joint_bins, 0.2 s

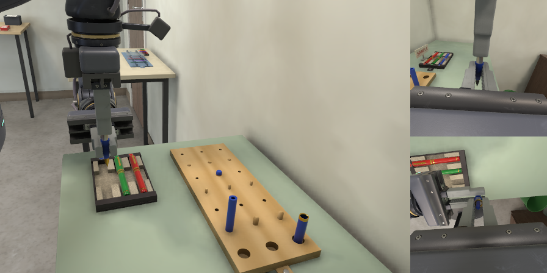R joints 1 17 10 120 -30 50 30, 370 -196 178, 0 0 -100, -1 -100 0, 13. L joints -15 73 5 106 106 65 -1, 370 -197 136, 0 -100 0, -100 0 -1, 10. Torso joints 543. Base. Camera 347 -657 374, 35 83 -43, 93 -36 6

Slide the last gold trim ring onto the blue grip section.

128 129 128 129 127 126 129 1 128 128 128 128 128 128 128 0 128 128 128 128
